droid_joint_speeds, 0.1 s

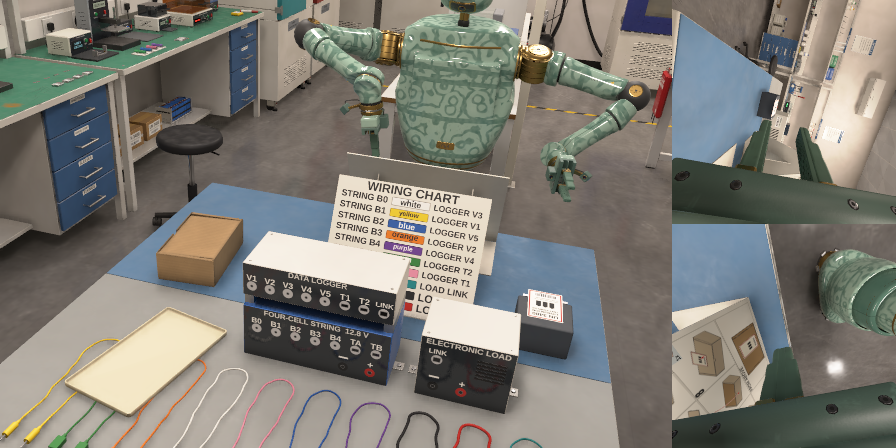R joints 116 46 -118 111 125 -75 -11, 448 -187 192, 0 17 -98, -100 0 0, 0. L joints 77 77 -124 129 -19 -87 61, 450 372 153, 98 14 -14, 14 3 99, 31. Torso joints 353. Base. Camera 2241 88 893, -87 -18 -46, -24 97 5

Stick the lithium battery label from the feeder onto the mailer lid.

[0.00, 0.00, 0.00, 0.00, 0.00, 0.00, 0.00, 1.00, 0.00, 0.00, 0.00, 0.00, 0.00, 0.00, 0.00, 0.72, 0.000, 0.105, 0.114, -0.28]
